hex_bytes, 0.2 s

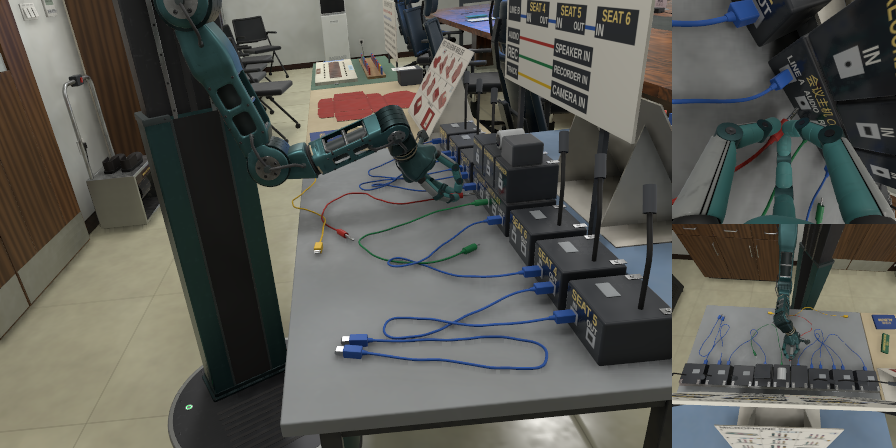R 226 467 1111, 72 69 2, 37 -36 -85, 7, tips 0 -13 151, 6 3 149, -13 8 152. Base. Camera 508, -4 43 90, 99 10 0

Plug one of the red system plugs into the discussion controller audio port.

81580D8277CD8507FDFFF8007EE80A80480F7FE7F2814808800800800
